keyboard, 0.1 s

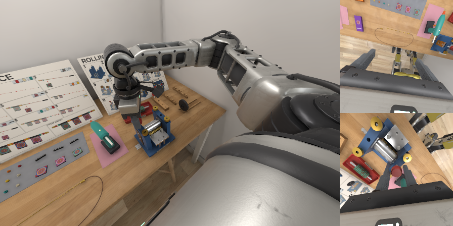R -115 312 263, -1 100 0, 15 0 -99, 36. L -353 116 18, 0 100 0, 76 0 64, 110. Base. Head -40 46. Camera 467, 0 72 69, 100 0 0

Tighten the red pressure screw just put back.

R> e11 x36
